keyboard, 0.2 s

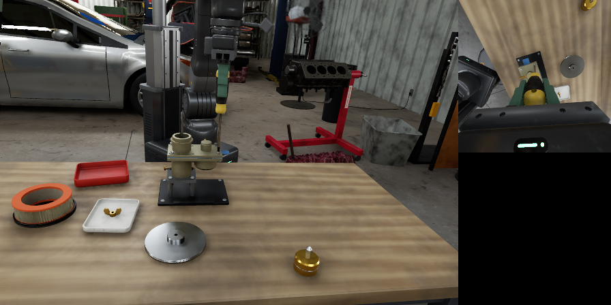R -4 149 727, 1 100 0, -8 0 -100, 31. Base. Camera 439, 3 39 92, 100 -7 0

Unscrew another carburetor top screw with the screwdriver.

> w1 q25 x10
